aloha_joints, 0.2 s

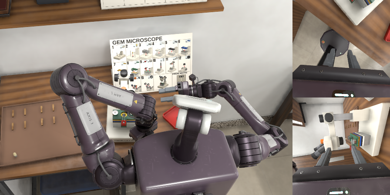R joints 24 47 -27 105 -53 24 131, 486 -52 225, 14 97 -21, -1 -21 -98, 56. L joints 135 20 -122 138 -50 18 -126, 293 70 187, 0 0 -100, 52 -85 0, 34. Torso joints 829. Base. Camera -357 224 1404, 58 -14 -81, -17 -98 4
[2.352, 0.343, -2.126, 2.412, -0.879, 0.316, -2.191, 0.31, 0.426, 0.825, -0.476, 1.841, -0.921, 0.419, 2.282, 0.51, 0.829, 0.000, 0.000, 0.000]

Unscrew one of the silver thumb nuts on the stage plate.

[2.352, 0.343, -2.126, 2.412, -0.879, 0.316, -2.191, 0.31, 0.434, 0.688, -0.512, 1.752, -0.852, 0.442, 2.235, 0.51, 0.829, 0.000, 0.000, 0.000]
